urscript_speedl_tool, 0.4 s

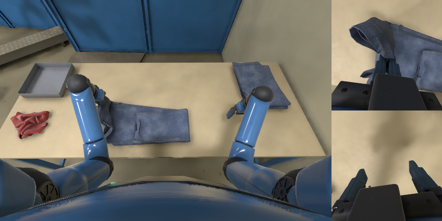R 392 729 385, 0 100 9, 100 0 0, 94. L -331 651 425, -5 96 29, 100 5 1, 10. Base. Head 0 60. Camera 1641, 0 87 50, 100 0 0

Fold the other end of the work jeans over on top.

speedl(in_tool([0.000, 0.000, 0.000, 0.00, 0.00, 0.00]), a=5) # right
rq_move(1) # right
speedl(in_tool([0.001, 0.005, -0.002, 0.00, 0.01, 0.00]), a=5) # left
rq_move(233) # left
set_base([0.000, 0.000, 0.000])
set_head([0.00, 0.00])
